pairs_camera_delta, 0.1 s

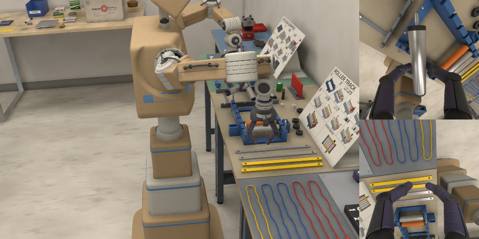R 307 81 1440, 5 86 50, -99 -1 13, 27, tips 0 -22 146, 0 21 147. L 284 -157 1906, 13 94 31, 70 13 -70, 25, tips 0 21 146, 0 -21 146. Base. Camera 995, -5 -86 -50

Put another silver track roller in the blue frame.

R: position x=+0 y=+0 z=+0 grip=+1 thumb thumb_x=+0 thumb_y=+0 thumb_z=+0 | L: position x=+21 y=+25 z=-45 rotation rx=-1.9 ry=+14.2 rz=+2.7 grip=-15 thumb thumb_x=+0 thumb_y=-21 thumb_z=-9 index index_x=+0 index_y=+31 index_z=-13 | base forward=+0 left=+0 turn_left=+0.0
